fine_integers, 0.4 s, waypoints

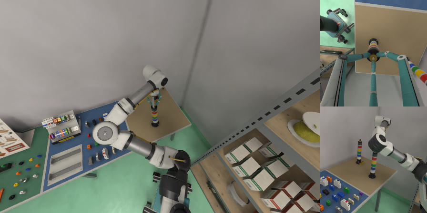R 313 -544 298, 0 0 -100, 30 -96 0, 21, tips 0 -18 199, 14 8 199, -14 8 199. Base. Head -74 53. Camera 131 -78 948, 17 -58 -80, -96 -28 0
31348,-54387,29765,-31034,-4699,15,2073,0,-1764,19859,1437,815,19891,-1416,774,19914,0,0,0,-12876,9234

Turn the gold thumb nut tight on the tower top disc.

31156,-54398,29817,-29333,-11129,39,2642,0,-2087,19866,1688,998,19913,-1694,923,19932,10,-4,-2,-12867,9234
